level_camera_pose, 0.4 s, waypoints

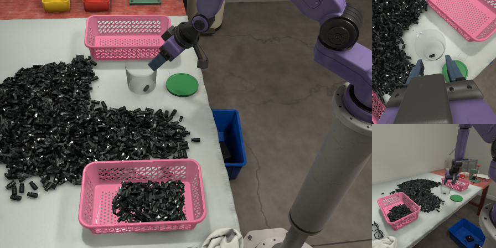R -30 777 941, -51 83 24, 50 6 86, 57. Camera 901, 4 75 67, 100 -6 0
R493694485449583524550506586057

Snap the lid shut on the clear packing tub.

R518705487491599505545499589094
